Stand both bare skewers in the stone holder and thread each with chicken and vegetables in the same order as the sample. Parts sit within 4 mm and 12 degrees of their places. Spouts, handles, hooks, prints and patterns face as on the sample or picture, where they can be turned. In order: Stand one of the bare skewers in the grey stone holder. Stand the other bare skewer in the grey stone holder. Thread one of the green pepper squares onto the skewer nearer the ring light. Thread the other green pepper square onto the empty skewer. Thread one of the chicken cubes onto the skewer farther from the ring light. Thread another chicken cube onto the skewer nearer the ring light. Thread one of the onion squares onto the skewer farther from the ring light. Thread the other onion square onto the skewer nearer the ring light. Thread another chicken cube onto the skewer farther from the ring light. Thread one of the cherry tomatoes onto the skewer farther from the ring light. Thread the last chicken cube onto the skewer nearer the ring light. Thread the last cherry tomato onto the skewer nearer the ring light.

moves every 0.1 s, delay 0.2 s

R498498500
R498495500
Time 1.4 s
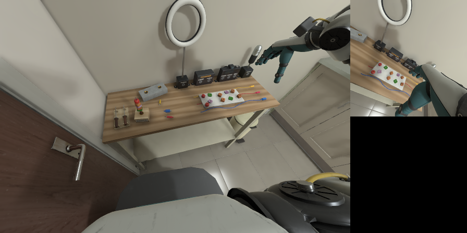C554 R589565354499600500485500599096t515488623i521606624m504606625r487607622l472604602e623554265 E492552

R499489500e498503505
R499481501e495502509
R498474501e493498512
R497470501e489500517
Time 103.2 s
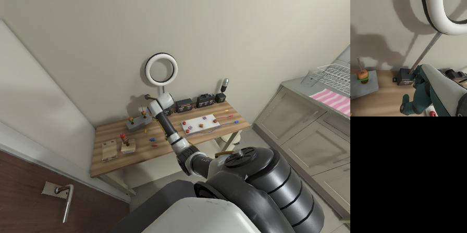C547 R480644396478598504513499599025t516519607i517574608m506544574r490541566l479539560e519623301 E464547

R556509503501487497500t500501499i500498499m501500500r500499500l500500499
R555510503501487497500t501505499i501495499m500500498r500500498l500500498
R556510503501487497500t500499501i499503501m500500501r500500501l500500501
R556510504501487496500
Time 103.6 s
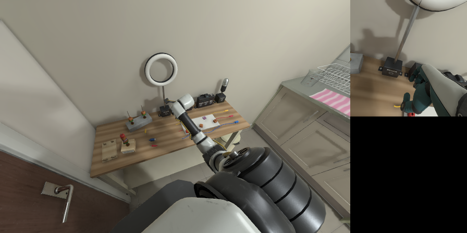C547 R500648397480598501496498600019t516522606i517569606m506544573r490541565l479539559e548622302 E464547

R555511505500487496500t500498501
R555513506500487495500
R554513506501487494500
R548512506501489495500
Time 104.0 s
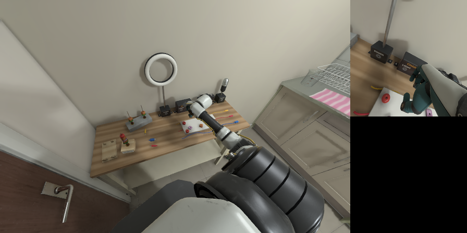C547 R523653399486599499478498597020t516522606i517571607m506543574r490540566l478539559e573611304 E464547

R543511505501490495500
R534509504501492496500
R527507503501494496500
R519505502501496497500
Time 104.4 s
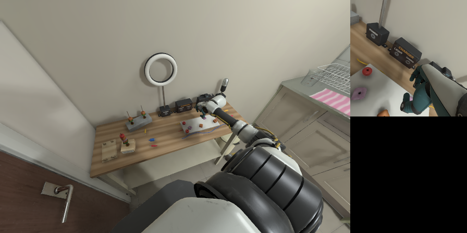C547 R544659402493600498461499592021t517522607i517571607m506544574r490540566l478539559e584600305 E464547

R512503501501497498500
R505500500
hold
R499498499
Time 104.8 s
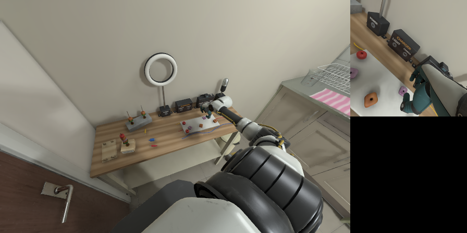C547 R555662404498600499454500589021t517522607i517571607m506544574r490540566l478539559e586597306 E464547

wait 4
R498499499
hold
hold
hold
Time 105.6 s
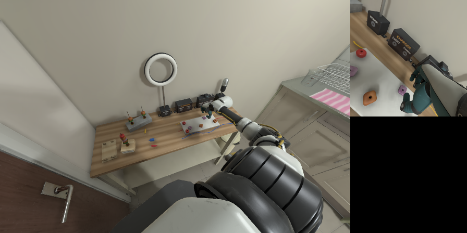C547 R555663404498600499453500588021t517522607i517571607m506544574r490540566l478539559e586597306 E464547

R499500499
R499503499
R500508499
R500512499500501499500
R500514498
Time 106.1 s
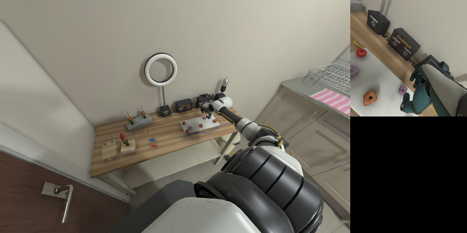C547 R555663404498600499453500588021t517522607i517571607m506544574r490540566l478539559e585598306 E464547

R500514498500501500500t501505500i501495500
R499510499
R499506500i500495500
R499502499t500502500i500495501
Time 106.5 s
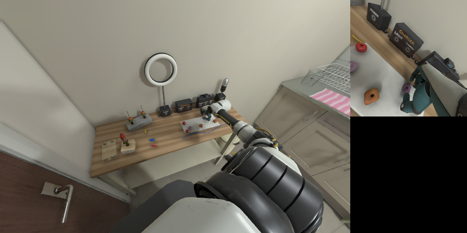C547 R556669404499600499454500589019t517523607i517570607m506544574r490540566l478539559e582602306 E464547

Rt500502500
Rt500502500i501495500
Rt500499499i501498499
Rt500502498i501496497m500500498r500500499l501500499
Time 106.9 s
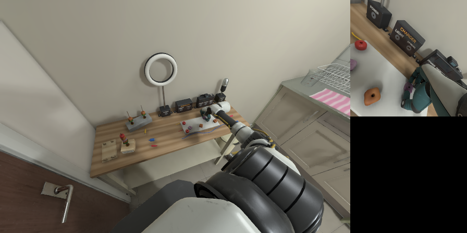C547 R556672404498600499454500589012t517527607i517564608m506544574r490540566l478539559e580603306 E464547

Rt500505498i501495497m500500497r500500497l501500497
Rt500506498m500500497
Rt500506498i501492497m500500497r500500497l501500497
Rm500500497r500500497l501500498
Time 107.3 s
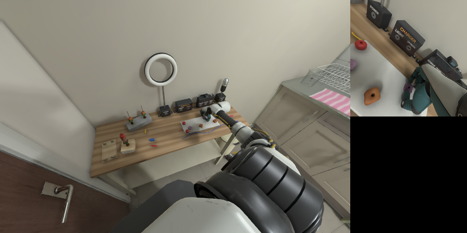C547 R556672404498600499454500589012t518527607i518564608m506544572r490540565l479539558e580603306 E464547

Rm500500497l500500498
Rt500506497m500500497r500500497l500500498
R499497499
R499494499m500500497r500501497l500501498
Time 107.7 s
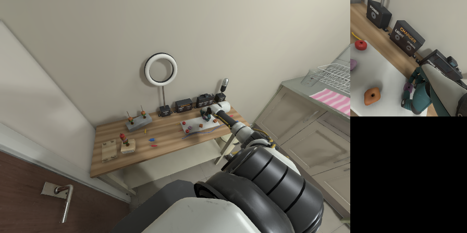C547 R556671404498600499454500589012t518527607i518564608m506544569r490540561l479539555e580603306 E464547

R496490499
R491487498500498500500m500500497l500501498
R483483496500496500500m500501498r500501498
R475480495499495500500
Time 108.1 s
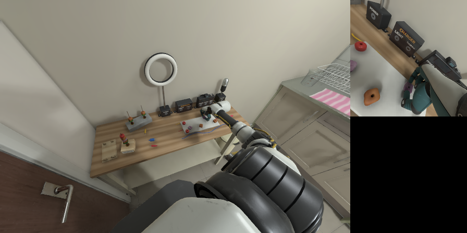C547 R555670404498600499454500589012t518527607i518564609m506544565r490541558l479540553e581602306 E464547

R467477494499494501500
R458476493500492502500r499502499l500501499
R452477492500490501500
R447478491500490501500
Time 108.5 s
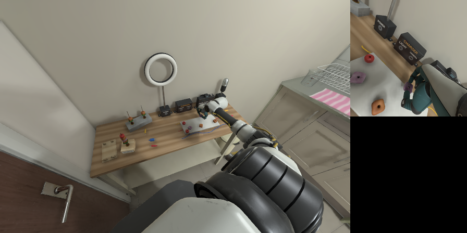C547 R546663402498600498449500586012t518527607i518564609m506545563r490542556l478541551e582601306 E464547

R444479491500490501500
R444479491500489502500
R444479491499489502500
R445479492499490501500
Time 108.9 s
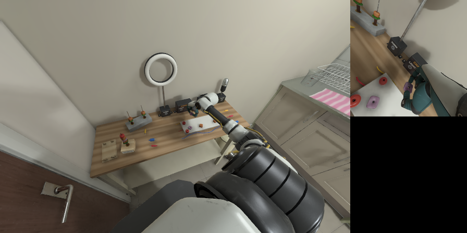C547 R526654399497600498437499578012t518528607i518564609m506545563r490543555l478542550e574607307 E464547

R445480492500490501500
R444480493500490501500
R443481493500490500500
R444481493500491500500
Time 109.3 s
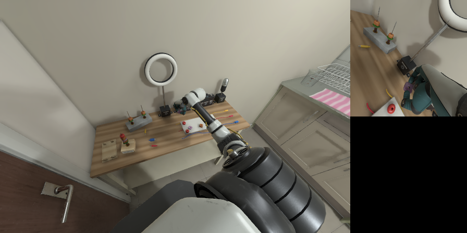C547 R504647396495600497427498568012t518528607i518564609m506545563r490543555l478542550e558614311 E464547

R444482493501491500500
R444481493501491500500
R444480492501491500500
R445479492500491500500
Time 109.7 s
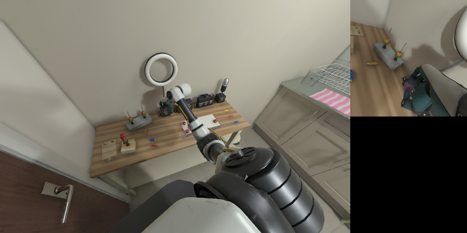C547 R481640393495600497418498557012t518528607i518564609m506545563r490543555l478542550e535616313 E464547

R445479492500491499500
R445480492501492499500
R444483491501492499500
R444488491501492499500
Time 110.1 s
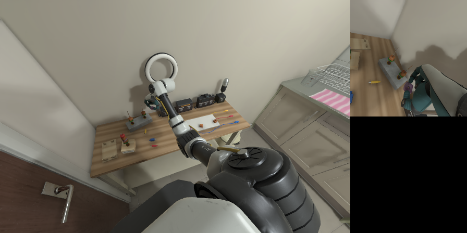C547 R459632390496600496411498546012t518528607i518564609m506545563r490543555l478542550e513611315 E464547

R447493491501492499500
R453498491501494499500
R460501491501495499500
R468503492501496499500
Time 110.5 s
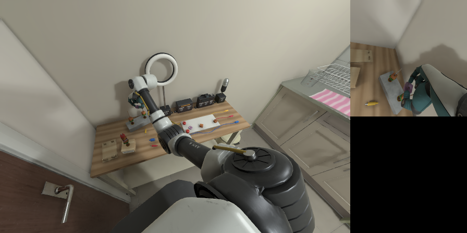C547 R439628388498600497407499537012t518528607i518564609m506545563r490543555l478542550e495602315 E464547

R478503494501497500500
R487503496
R494502497501499500500
hold
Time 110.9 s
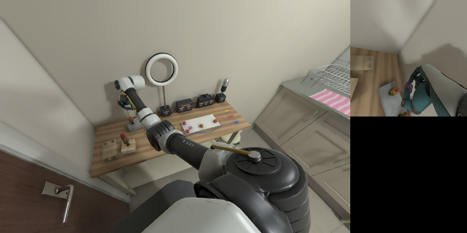C547 R423629385500600498405501530012t518528607i518564609m506545563r490543555l478542550e486595314 E464547

hold
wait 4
R501498498
hold
hold
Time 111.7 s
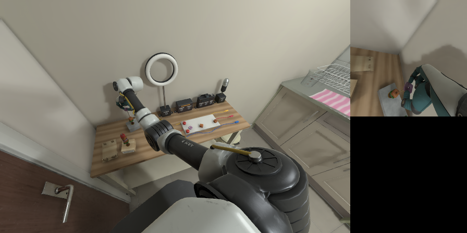C547 R422630384500600498404500529012t518528607i518564609m506545563r490543556l478542550e485594313 E464547

hold
R500499499
R500500499
R500503499
R500505499
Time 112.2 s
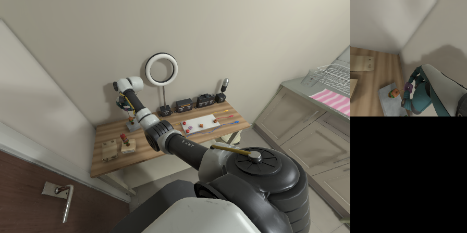C547 R422630384500600498404500529012t518528607i518564609m506545563r490543555l478542550e486595313 E464547

R500507498
R500507498
R499506498
R500504498
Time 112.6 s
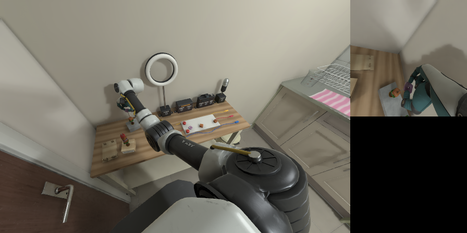C547 R422633385500600498404500529012t518528607i518564609m506545563r490543555l478542550e486595313 E464547

hold
R500500499
hold
hold
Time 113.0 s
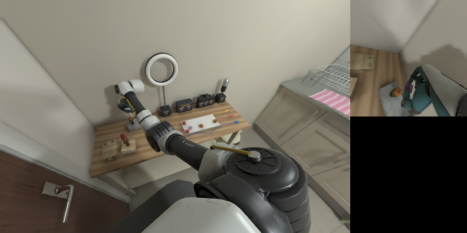C547 R422635384500600498404500529012t518528607i518564609m506545563r490543555l478542550e486595313 E464547

hold
R500500498t501509496i502489494l500500501
R500503498i502488494
R500507498t500510496
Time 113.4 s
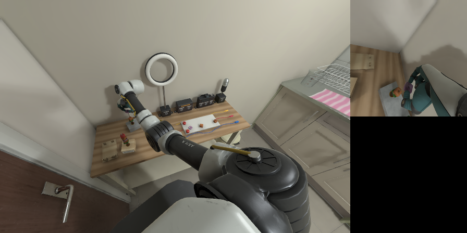C547 R422635385500600498404500529012t518528607i518564609m506545563r490543556l478542550e486595313 E464547

R500510498l501500500
R500513499
R500515499t500510495
R500516499
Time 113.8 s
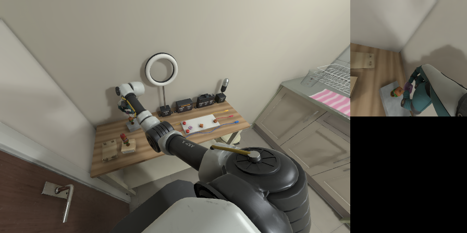C547 R422638385500600498404500529012t518527607i518564608m506545563r490543556l478542551e486596313 E464547

R500517498
R500517498
R500516498
R500513498
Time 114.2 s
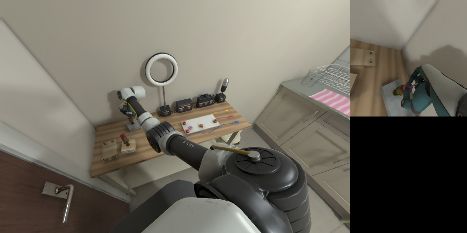C547 R422645385500600498404501529012t518527607i518564608m506545563r490543556l478542551e487596313 E464547

R500510498
R500507499
R500505499
R500505498
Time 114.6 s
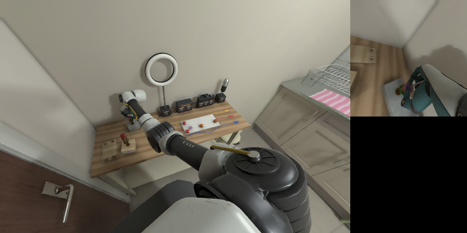C547 R422650385500600499404500529011t518529606i518564608m506545563r490543556l478542551e487596313 E464547

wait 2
R500503498t500504499i501494498
R500501498t500499500i500499500
R500500498t500497500i500502500
R500499498t499495501i499503500
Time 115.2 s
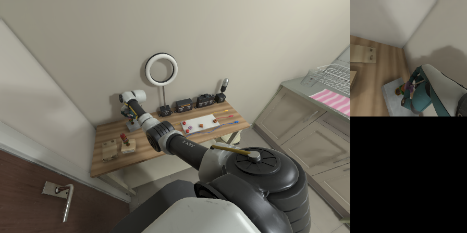C547 R422650385500600499404500529010t518529605i518564607m506545563r490543556l478542551e486596314 E464547

R500496498t499492502i499508500m500499503r500499502l500499501
R501492499t498491502i499508500m500500506r501496504l501497503
R503487501t499497500i500505500m500499507r500499505l501498505
R507483503500500501500i500501500m500500506r500499503l500499503
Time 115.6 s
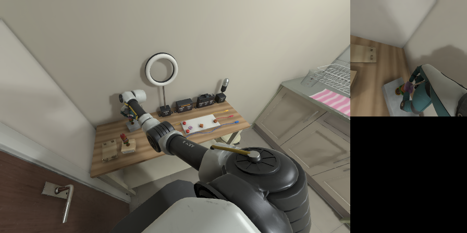C547 R422650385500600498404501529021t518522607i517571608m506544565r490542557l478541552e487596313 E464547

R513478506m500500505r500501504l500500502
R521476507l500500502
R529473507501500500500m500500502r500501503
R535473505r500500502l501500502
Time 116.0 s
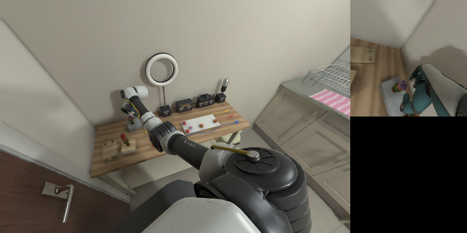C547 R426643387499600498404500529023t517520606i517573608m506544573r490541562l478539556e489597314 E464547

R543478503501499500500
R549484502r500499501l500500502
R552494500500498500500r500499501l500500502
R552501499499498500500r500499501
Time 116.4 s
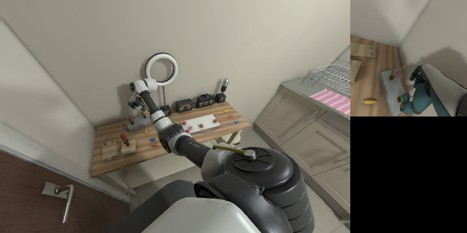C547 R441634389499600500404499529023t517521606i517573608m506544574r490541565l479539558e497603315 E464547

R552510498
R553515497498499499500
R552520496
R553521496499501500500
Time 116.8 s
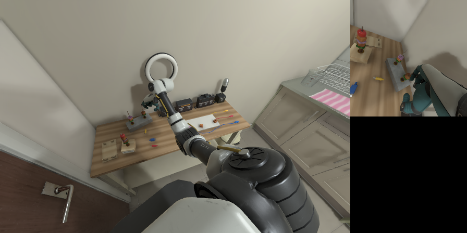C547 R460635390499600500404499527023t517521606i517573608m506544574r490540566l479539560e514610317 E464547

R553520495499502501500
R554519493499503500500
R553519491500504500500
R552519489500505500500
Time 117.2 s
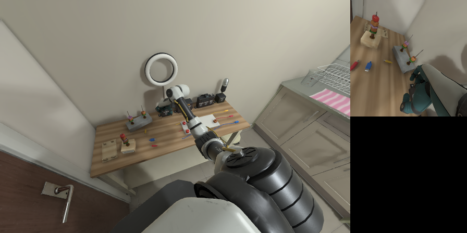C547 R484645388499600498404499528023t517521606i517573608m506544574r490540566l479539560e536615315 E464547

R552519487500506500500
R551519487501506500500
R547519487501506500500
R541517489500505500500
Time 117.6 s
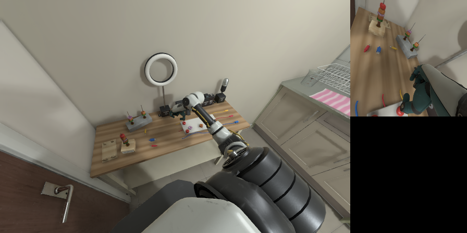C547 R505654384499600498406500535023t517521606i517573608m506544574r490540566l479539560e561614309 E464547

R533514491500504500500
R526511493500503499500
R518507495500502499500
R511503497500502499500
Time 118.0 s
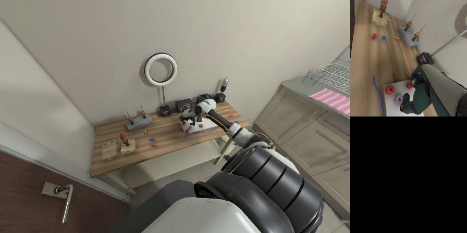C547 R521661381498600499409499542023t517521606i517573608m506544574r490540566l479539560e580605304 E464547

R506501499
hold
hold
hold
